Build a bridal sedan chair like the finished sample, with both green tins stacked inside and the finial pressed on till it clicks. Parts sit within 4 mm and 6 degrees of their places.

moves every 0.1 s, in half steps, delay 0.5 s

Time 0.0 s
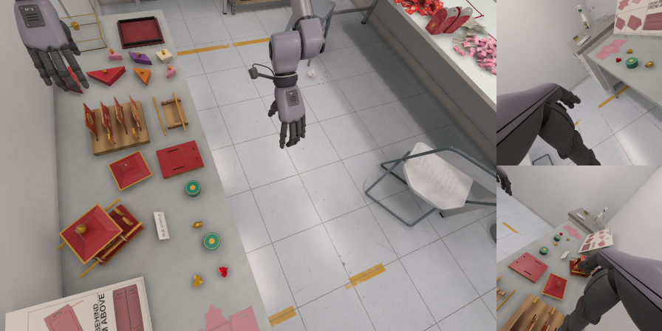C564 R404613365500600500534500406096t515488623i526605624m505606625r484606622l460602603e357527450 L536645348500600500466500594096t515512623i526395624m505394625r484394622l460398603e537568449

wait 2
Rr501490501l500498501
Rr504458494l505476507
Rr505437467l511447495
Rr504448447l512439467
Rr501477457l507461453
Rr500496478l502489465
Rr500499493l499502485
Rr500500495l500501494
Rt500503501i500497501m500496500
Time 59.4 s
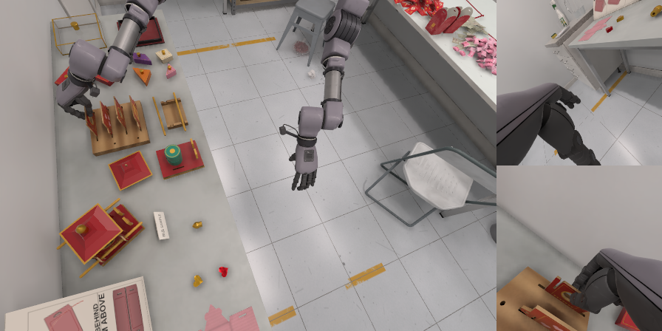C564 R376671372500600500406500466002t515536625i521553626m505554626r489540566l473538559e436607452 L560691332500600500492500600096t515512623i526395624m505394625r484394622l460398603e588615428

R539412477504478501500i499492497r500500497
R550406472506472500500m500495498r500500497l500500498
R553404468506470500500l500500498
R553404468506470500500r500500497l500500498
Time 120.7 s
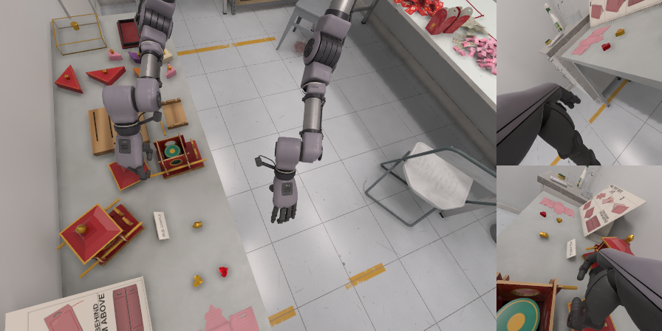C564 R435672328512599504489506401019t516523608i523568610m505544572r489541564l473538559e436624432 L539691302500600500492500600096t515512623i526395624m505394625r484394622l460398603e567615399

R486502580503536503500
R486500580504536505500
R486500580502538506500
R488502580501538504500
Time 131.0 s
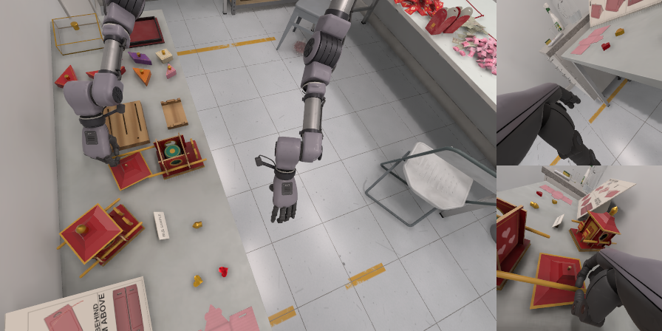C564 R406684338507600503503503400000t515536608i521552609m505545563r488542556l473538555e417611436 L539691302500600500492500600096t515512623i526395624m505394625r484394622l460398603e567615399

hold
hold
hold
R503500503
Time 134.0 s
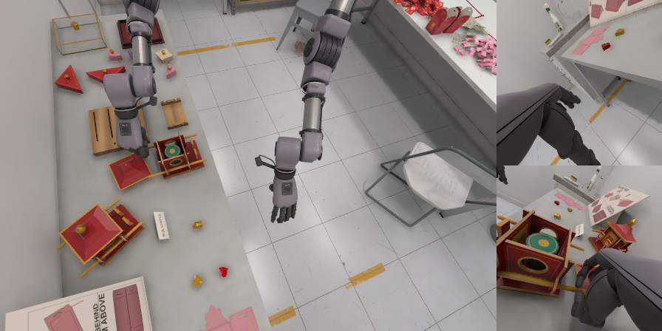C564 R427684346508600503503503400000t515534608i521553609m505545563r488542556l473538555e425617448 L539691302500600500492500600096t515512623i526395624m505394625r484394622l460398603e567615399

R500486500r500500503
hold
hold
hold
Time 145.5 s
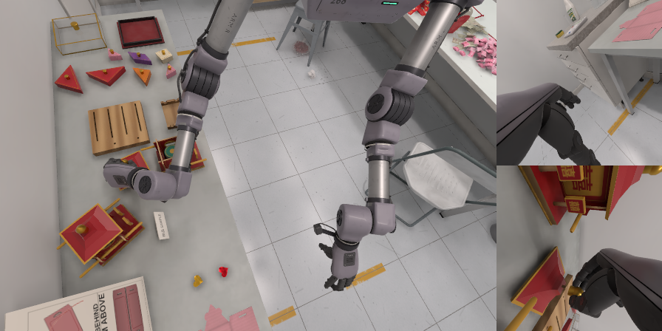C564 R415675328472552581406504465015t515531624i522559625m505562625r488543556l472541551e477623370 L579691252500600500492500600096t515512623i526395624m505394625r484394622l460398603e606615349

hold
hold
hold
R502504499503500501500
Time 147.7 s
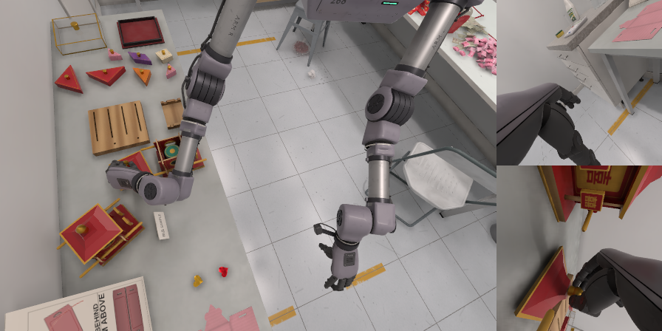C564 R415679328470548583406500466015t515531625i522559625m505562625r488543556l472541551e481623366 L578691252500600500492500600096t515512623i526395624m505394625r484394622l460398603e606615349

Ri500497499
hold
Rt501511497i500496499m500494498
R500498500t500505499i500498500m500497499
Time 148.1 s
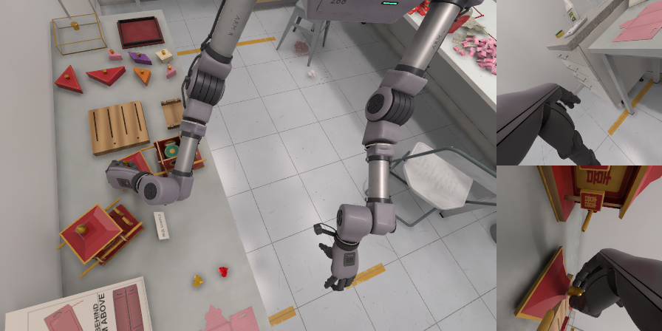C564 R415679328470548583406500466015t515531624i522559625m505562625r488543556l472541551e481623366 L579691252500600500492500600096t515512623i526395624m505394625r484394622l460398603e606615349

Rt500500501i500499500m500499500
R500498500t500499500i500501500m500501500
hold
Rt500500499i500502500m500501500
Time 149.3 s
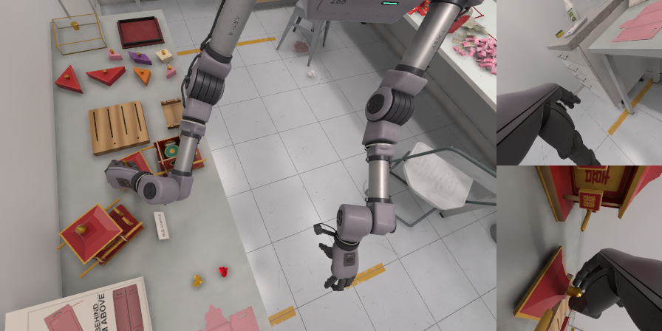C564 R414678328470550581406500466024t515527625i522564625m505566625r488543556l472541551e479623369 L579691252500600500492500600096t515512623i526395624m505394625r484394622l460398603e606615349

R498488507467502488500l500499502
R497488505466502486500
R496488506466500486500
R496488506467500488500
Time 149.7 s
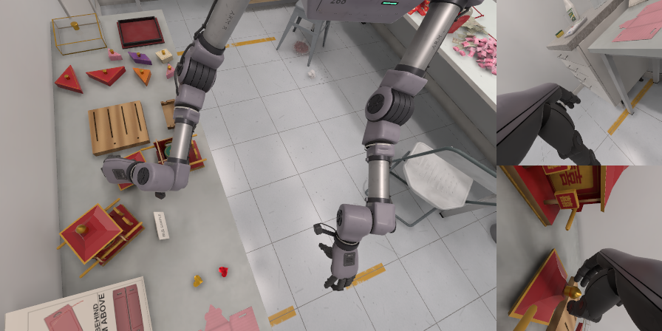C564 R414677329475569568406500466034t515522624i523571625m505571625r489540564l473539557e470621382 L579691252500600500492500600096t515512623i526395624m505394625r484394622l460398603e606615349

R496488508467500488500
R498488507464500486500
R496488508464500486500
R496488506467500488500
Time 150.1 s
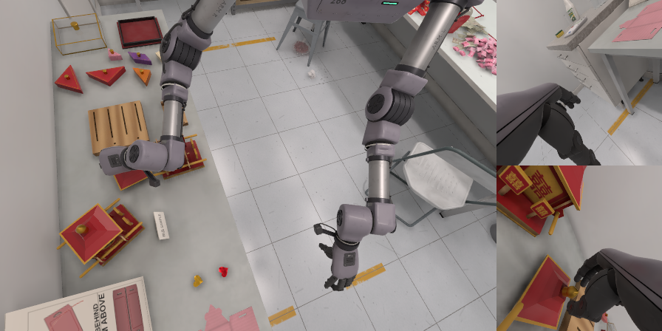C564 R414675329483586548406500466034t515522624i523571625m505571625r489540566l473537559e458612396 L579691252500600500492500600096t515512623i526395624m505394625r484394622l460398603e606615349

R494488506467500488500
R488492502473500488500
R475498493482500491500
R465502490490502495500
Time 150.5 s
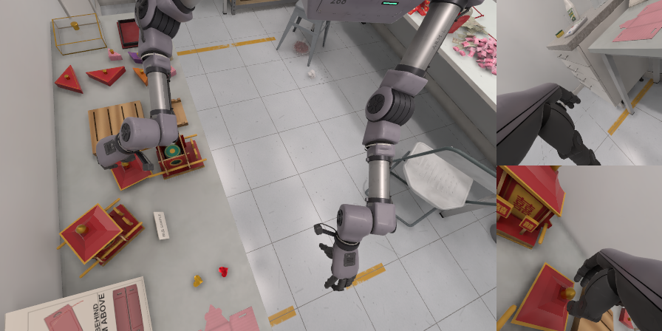C564 R414673330489596527406499466034t515522624i523571625m505571625r489540566l473537559e446599403 L579691252500600500492500600096t515512623i526395624m505394625r484394622l460398603e606615349

R475508493
R486514496
R498522501
R501524502
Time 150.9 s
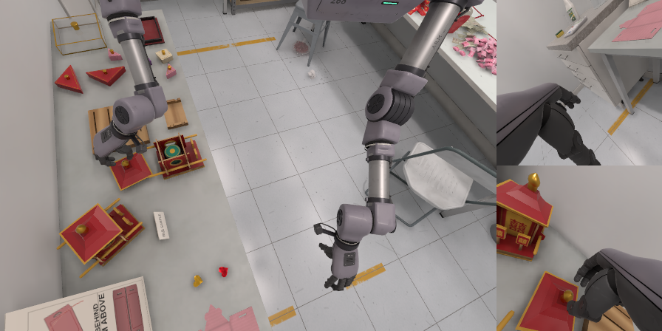C564 R412671330499600503406500465034t515522624i523571625m505571625r489540566l473537559e431567398 L578692253500600500492500600096t515512623i526395624m505394625r484394622l460398603e606615349

R502530508
R506532511t504504501
R507532515t506505501
R505524515t507506501
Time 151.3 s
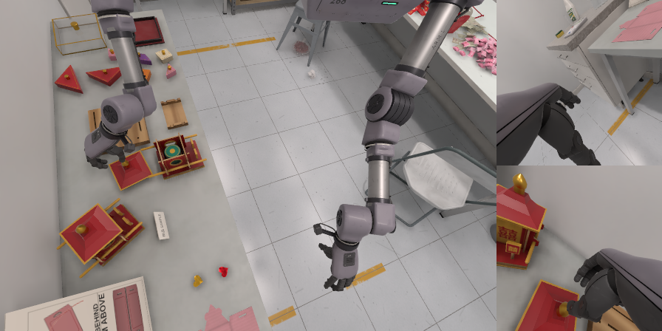C564 R408672328500600500406500466034t515522624i523571625m505571625r489540566l473537559e433572401 L578691252500600500492500600096t515512623i526395624m505394625r484394622l460398603e606615349

R503512516t508506501
R499498515t509506501
R497486509
R501486502
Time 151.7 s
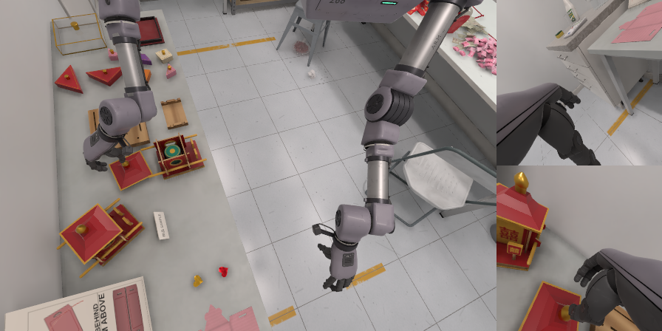C564 R407673327502600501406503466038t510519623i523571625m505571625r489540566l473537559e435577403 L577691252500600500492500600096t515512623i526395624m505394625r484394622l460398603e606615349

R504490499t499499500
Rt496497500
hold
hold
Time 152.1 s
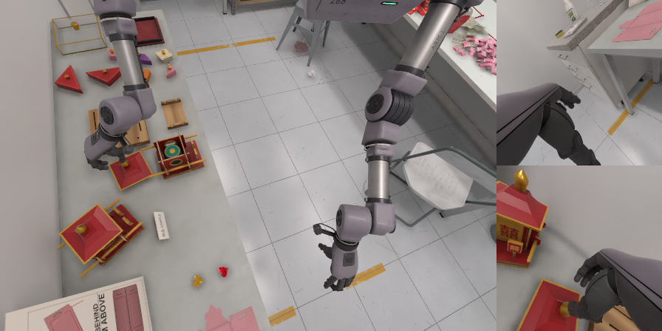C564 R408672328502600501406502466033t517524624i523571625m505571625r489540566l473537559e431567397 L579692252500600500492500600096t515512623i526395624m505394625r484394622l460398603e606615349

Rt499499500
R501498497500498500500t499498500i500501500m500501500
R511494482500490500500t500495500i500505500m500505500e502510506
R522490464500482500500t500495500
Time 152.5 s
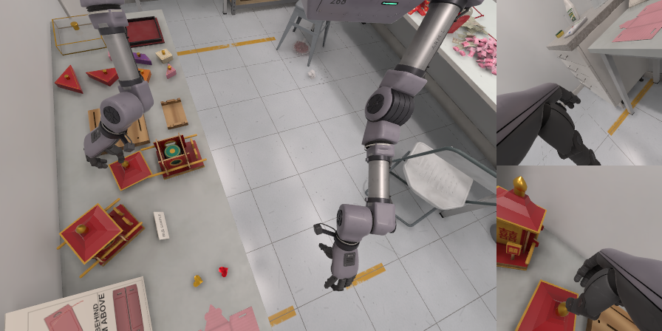C564 R408671328500600500406500466032t518524625i523571625m505571625r489540566l473537559e430563394 L579691252500600500492500600096t515512623i526395624m505394625r484394622l460398603e606615349

R534486447500474500500
R541484437500468500500
R543480430500466500500
R541482432500466500500
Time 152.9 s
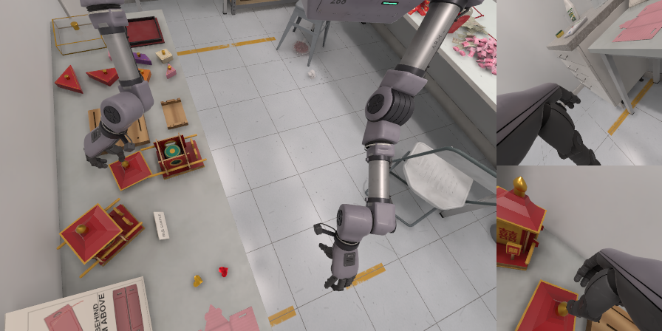C564 R408671328500600500406500466034t515522625i523571625m505571625r489540566l473537559e430563394 L579691252500600500492500600096t515512623i526395624m505394625r484394622l460398603e606615349

R534486447498472501500
R524490463498480501500
R512494479500490500500
R504498492
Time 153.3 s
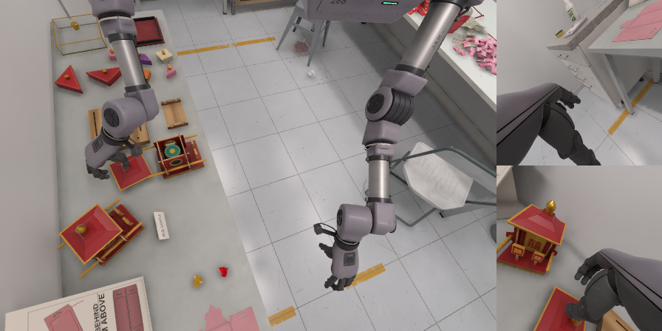C564 R414668318500600500413500450043t515518624i523576625m505576626r489540566l473537559e433573399 L579691252500600500492500600096t515512623i526395624m505394625r484394622l460398603e606615349

hold
hold
hold
hold
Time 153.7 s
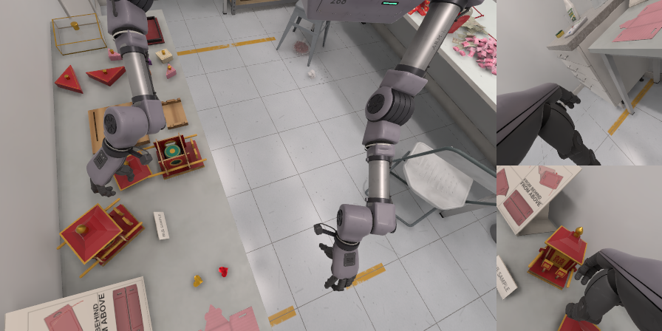C564 R421664306500600500425500433044t515518624i523576625m505576626r489540566l473537559e437584399 L579691252500600500492500600096t515512623i526395624m505394625r484394622l460398603e606615349

B496499495
B484499482
B468499464
B455499449
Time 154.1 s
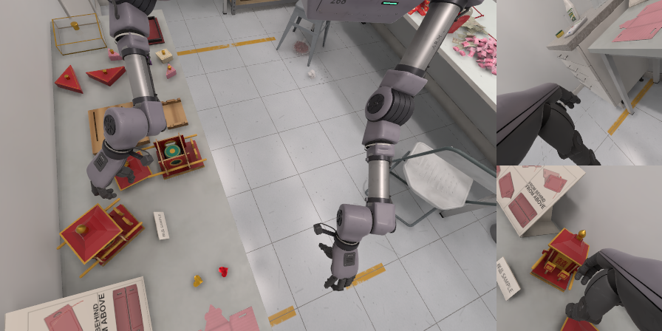C564 R422664305500600500426500432044t515518624i523576625m505576626r489540566l473537559e437585399 L578691252500600500492500600096t515512623i526395624m505394625r484394622l460398603e606615349

B449498441
B448498440
B454499447
B466499461
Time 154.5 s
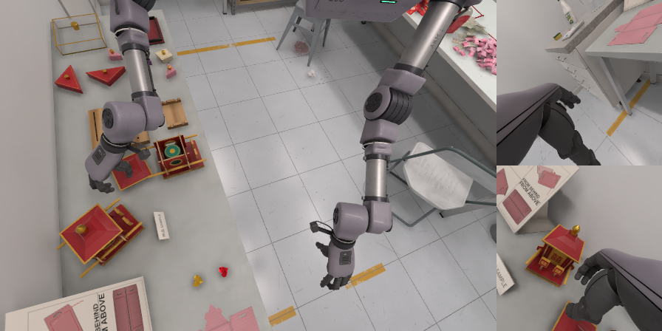C564 R416664318500600500423500436044t515518624i523576625m505576626r489540566l473537559e436585412 L570691257500600500497500600096t515512623i526395624m505394625r484394622l460398603e602615353

B482499479
hold
hold
hold
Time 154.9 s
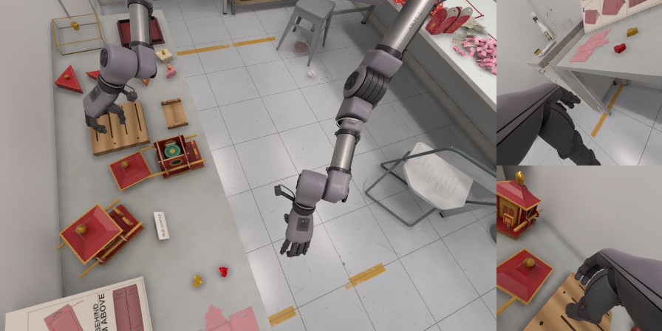C564 R403664364500600500414500449044t515518624i523576625m505576626r489540566l473537559e437584447 L545691280500600500512500599096t515512623i526395624m505394625r484394622l460398603e593615366

hold
hold
hold
hold
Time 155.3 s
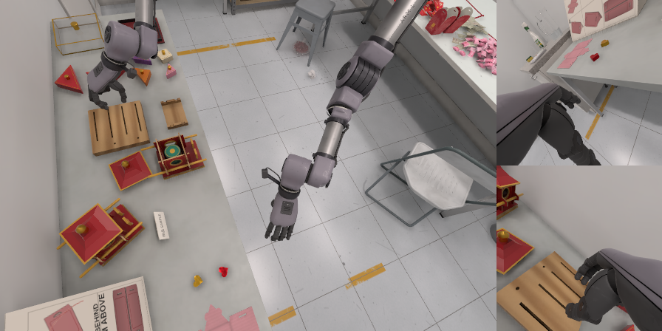C564 R400664379500600500411500454044t515518624i523576625m505576626r489540566l473537559e439585466 L538691288500600500518500598096t515512623i526395624m505394625r484394622l460398603e589615374

hold
R507502477500490500500
R516504451500478500500
R523506428500470500500
R526506416500464500500
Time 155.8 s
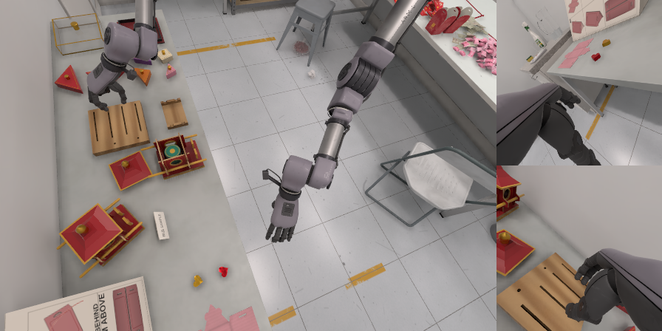C564 R400664379500600500411500454044t515518625i523576625m505576626r489540566l473537559e439585466 L538691288500600500518500598096t515512623i526395624m505394625r484394622l460398603e589615374

R526506412500462500500
R526504410498460501500
R524504412498462501500
R525506414500462500500
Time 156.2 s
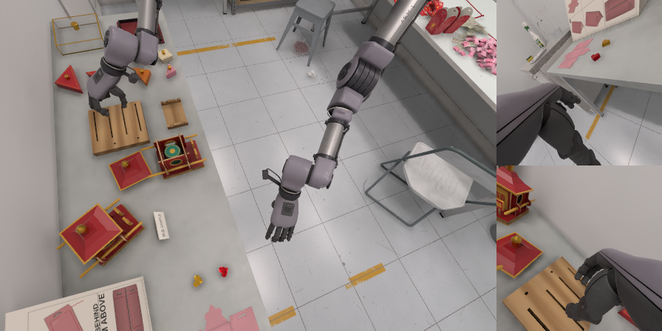C564 R403665371500600501418500442044t515518624i523576625m505576626r489540566l473537559e445596462 L538692288500600500518500598096t515512623i526395624m505394625r484394622l460398603e589615374

R526506412501462502500
R526506416501462502500
R522504430498468501500
R513502450498478501500
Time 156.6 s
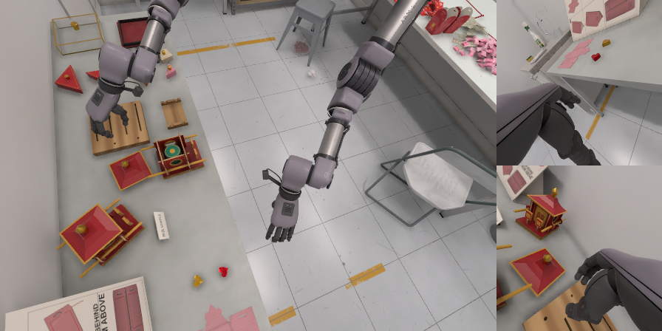C564 R408666354500600500435500424044t515518624i523576625m505576626r489540566l473537559e452608451 L538691288500600500518500598096t515512623i526395624m505394625r484394622l460398603e589615374

R507502475500488500500
hold
hold
hold
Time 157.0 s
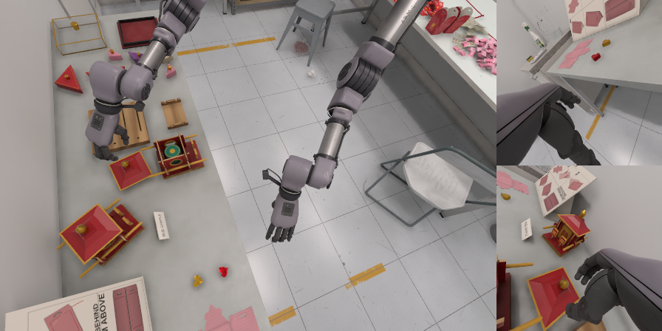C564 R413667334500600500461500408044t515518625i523576625m505576626r489540566l473537559e460616429 L538691288500600500518500598096t515512623i526395624m505394625r484394622l460398603e589615374

R500524500t500503500i500498500m500498500
R500544500t500507500i500495500m500494500
R502550499t500510500i499492500m500491500
R500540500t500511500i499490500m500489500
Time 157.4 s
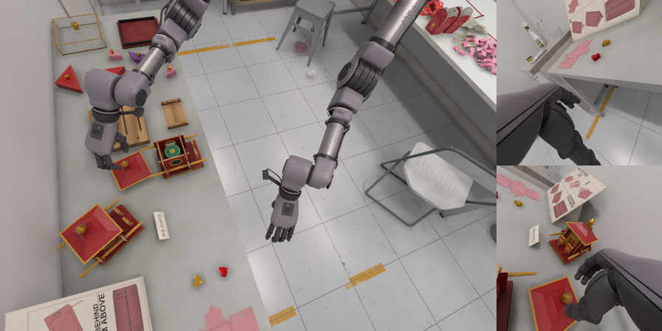C564 R414667330500600500466500406044t515518624i523576625m505576626r489540566l473537559e461616425 L538691288500600500518500598096t515512623i526395624m505394625r484394622l460398603e589615374

R500522500t500507500i499489500m500494500
Ri499495500m500494500
Rm500499500
Rt500504499i500498499m500496499
